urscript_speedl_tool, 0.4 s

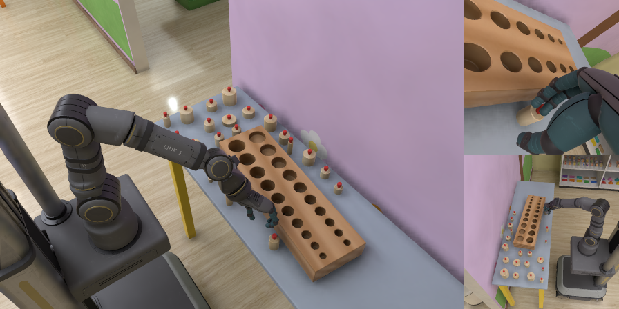R 40 859 559, 0 100 0, 92 0 -38, 32, tips 13 17 104, 20 61 106, 5 61 105. Base. Camera 939, -3 74 68, 100 4 0

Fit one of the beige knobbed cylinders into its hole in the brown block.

speedl(in_tool([-0.017, 0.050, 0.011, 0.01, 0.00, 0.58]), a=5)
rq_move(155)
set_thumb([0.000, 0.000, 0.000])
set_index([0.000, 0.000, 0.000])
set_middle([0.000, 0.000, 0.000])
set_base([0.000, 0.000, 0.000])
